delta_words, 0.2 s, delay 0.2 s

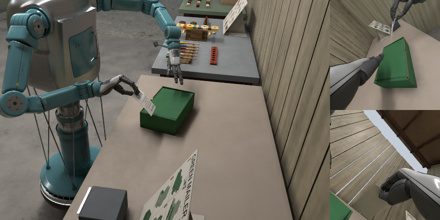R -102 590 1067, 88 42 -22, 41 -91 -11, 0, tips 16 43 123, 23 52 125, 5 53 125. L 61 653 1342, 1 100 -5, -22 5 97, 30, tips 56 -103 75, 27 -143 97, 4 -153 102. Base. Camera 777, 1 53 85, 100 -3 0

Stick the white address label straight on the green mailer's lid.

R right 71 down 1 away 72 cw 8t503521490i496482490m500489494 L right 0 tipaway 0i500501501m500500500 B500500500
